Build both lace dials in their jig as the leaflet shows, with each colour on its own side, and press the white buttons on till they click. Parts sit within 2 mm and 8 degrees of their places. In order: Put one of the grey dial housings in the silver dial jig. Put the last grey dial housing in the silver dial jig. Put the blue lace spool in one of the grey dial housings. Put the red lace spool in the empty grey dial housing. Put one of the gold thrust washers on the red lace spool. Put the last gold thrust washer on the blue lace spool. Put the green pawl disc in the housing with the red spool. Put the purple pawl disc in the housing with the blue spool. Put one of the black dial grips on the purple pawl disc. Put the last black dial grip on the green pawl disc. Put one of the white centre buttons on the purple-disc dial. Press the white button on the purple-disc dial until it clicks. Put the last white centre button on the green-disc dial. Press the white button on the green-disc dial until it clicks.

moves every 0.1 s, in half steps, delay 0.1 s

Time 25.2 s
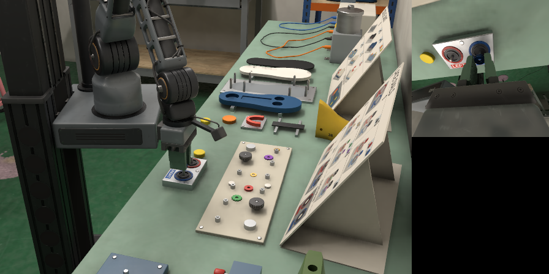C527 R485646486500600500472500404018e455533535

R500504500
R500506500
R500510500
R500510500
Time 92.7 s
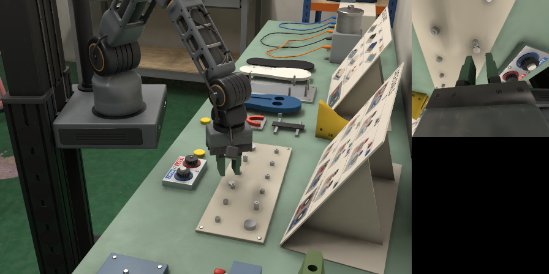C527 R513648483500600500402500480023e470542530

R506502499500508500500
hold
hold
hold
hold
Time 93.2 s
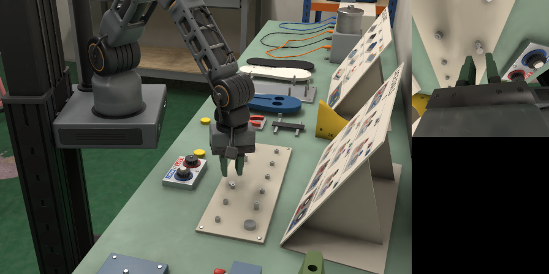C527 R514648483500600500401500488023e471542530

hold
R498508499
R497516500
R497526500
R500532500
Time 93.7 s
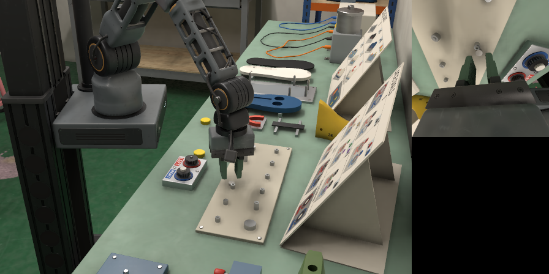C527 R514651483500600500401500488023e471543529

R500524500
R501510498
R500502500
hold
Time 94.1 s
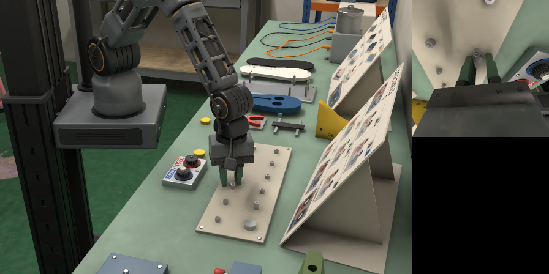C527 R514655482500600500401500488023e473545527

R500500500500500500484
R500500500
hold
hold
hold
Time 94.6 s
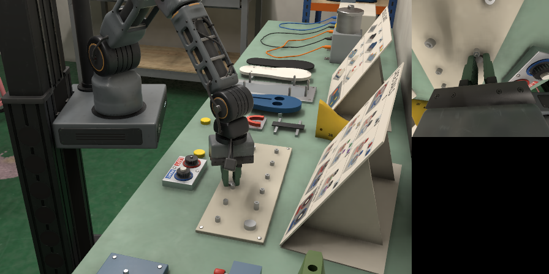C527 R514655482500600500401500488014e473545527

hold
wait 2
R500476500
R495454504500496500500
R475458517500472500500
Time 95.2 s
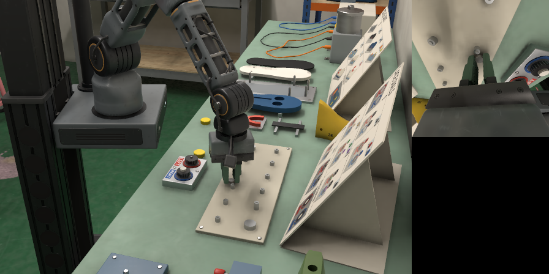C527 R514651483500600500401500487014e472544528

R456478530500446500500
R449490537500434500500
R447492538502432501500
R447494538502432501500
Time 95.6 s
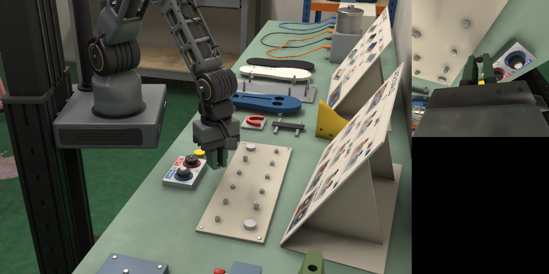C527 R505646489500600500414500449014e465537534

R447496536500432500500
R447498536500432500500
R450500535499436502500
R461502526499452502500
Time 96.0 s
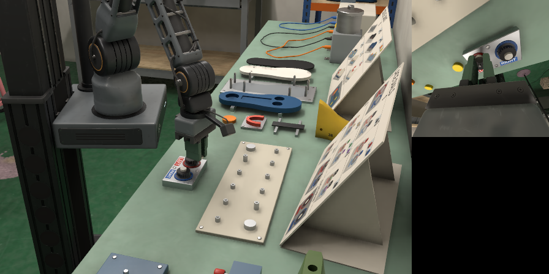C527 R494646496501600500446501416014e458532540

R475502517500470500500
R489502509502484501500
R495502504500492500500
hold
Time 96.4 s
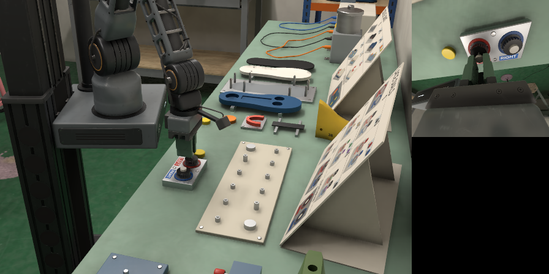C527 R488646501500600500470500405014e455530543

hold
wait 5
R503502500
R506504499
R506504499
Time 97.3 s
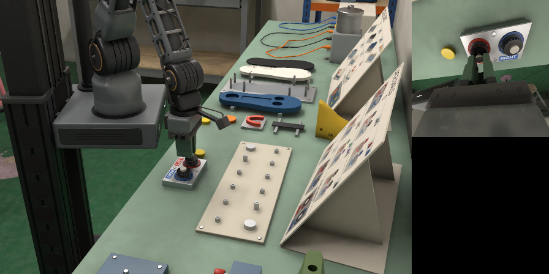C527 R488646501500600500471500404014e455530542

R503504500
R500506500
R500508500
hold
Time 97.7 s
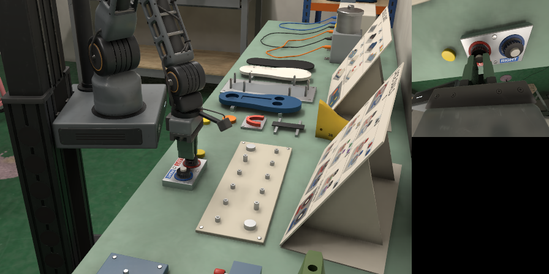C527 R489647501500600500471500404014e456531542

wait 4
R500502500500500500510
R500502500500500500506
hold
hold
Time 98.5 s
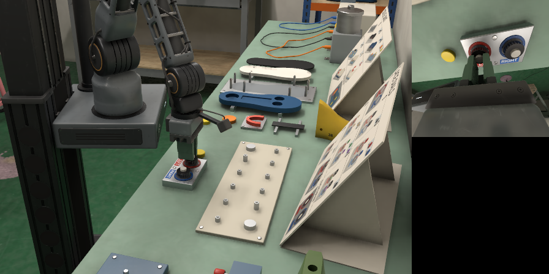C527 R489648501501600500471500404014e456531541

hold
hold
R501494498
R508486496
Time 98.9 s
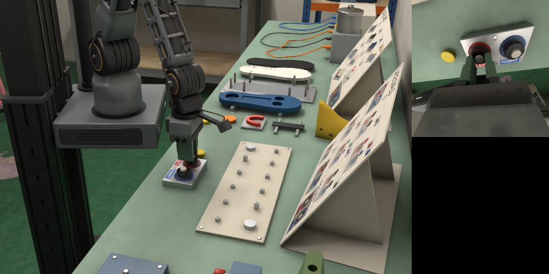C527 R489648501500600500471500404020e456531541

R510486497500500500480
hold
R500498500
hold
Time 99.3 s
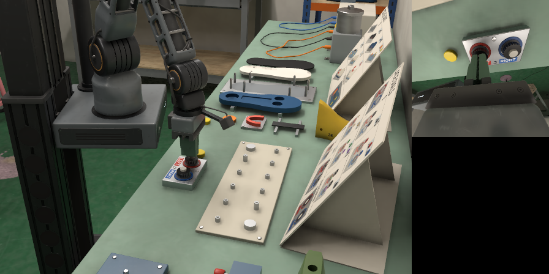C527 R490646500500600500471500404000e456530542

R500504500
R500514500
R500518500
R500516500
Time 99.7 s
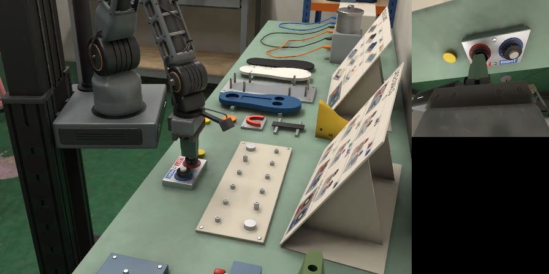C527 R490647500501600500471500404000e456531541

R500520500
R500524500
R500526500
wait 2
R500498500
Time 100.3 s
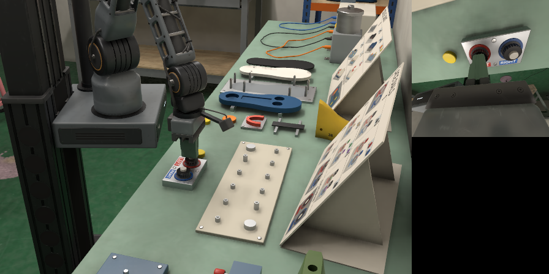C527 R490647500501600499471500404000e457531541

R500468500503500502540
R500430500502500501540
R499406502500500500540
R500408500500500500540
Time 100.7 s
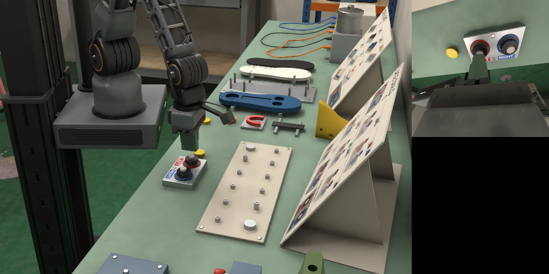C527 R490640500500600501471501404001e453529546

R500422500500500500540
R500444500499500502540
R500468500499500502540
R500488500500500500540
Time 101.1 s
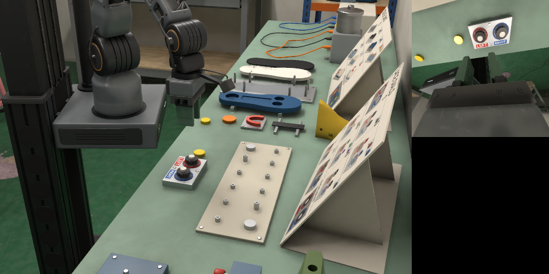C527 R490623500500600500471500404037e446525555

R500498500501500498540
R500500500500500500539
hold
hold
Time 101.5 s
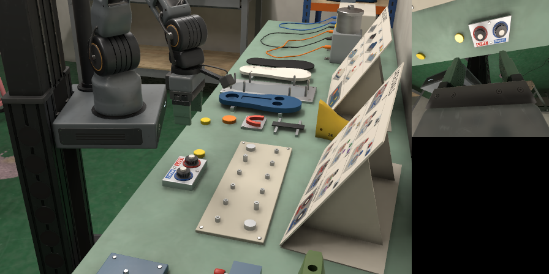C527 R490621500500600500471500404073e445525556

hold
hold
hold
hold
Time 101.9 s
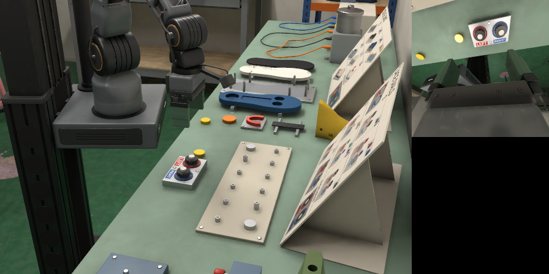C527 R490621500500600500471500404094e445525556

hold
hold
hold
hold
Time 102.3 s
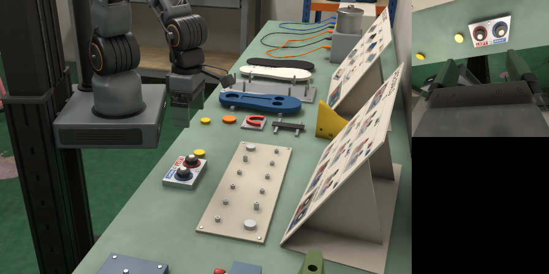C527 R490621500500600500471500404094e445525556

hold
hold
hold
hold
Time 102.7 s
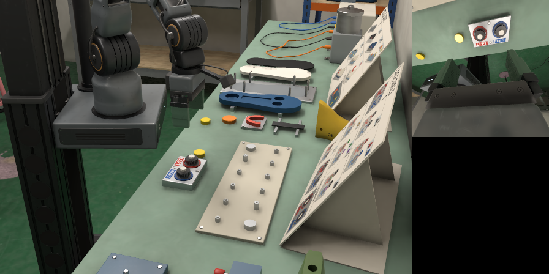C527 R490621500500600500471500404094e445525556

done
